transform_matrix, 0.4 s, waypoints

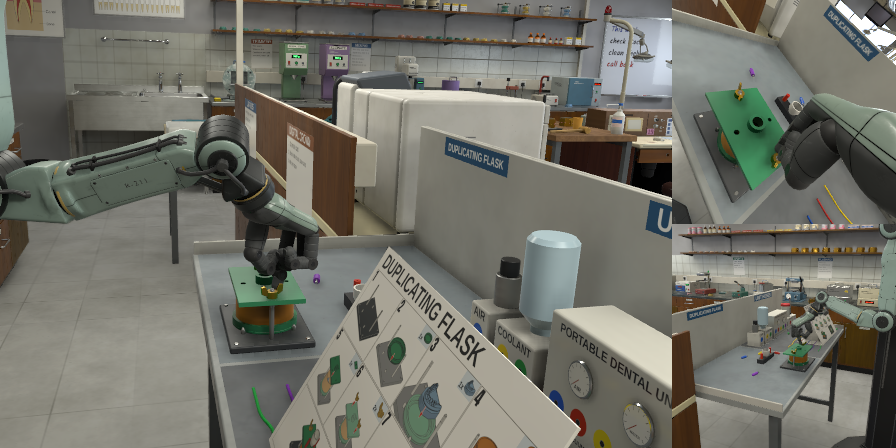R 290 -349 105, 0 1 -100, 89 -46 0, 0, tips 27 53 97, 24 56 149, 8 53 90, -13 48 80. Base. Camera -639 -717 465, 93 27 -25, 29 -96 3
matrix: 0.463 0.887 0.003 0.290 0.886 -0.463 0.012 -0.349 0.012 -0.003 -1.000 0.105; gripper: 0.000; thumb: 0.027 0.053 0.097; index: 0.024 0.056 0.149; middle: 0.008 0.053 0.090; ring: -0.013 0.048 0.080
base: 0.000 0.000 0.000

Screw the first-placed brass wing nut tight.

matrix: 0.650 0.760 0.002 0.282 0.760 -0.650 0.001 -0.363 0.002 0.000 -1.000 0.106; index: 0.022 0.067 0.151; ring: -0.013 0.048 0.079
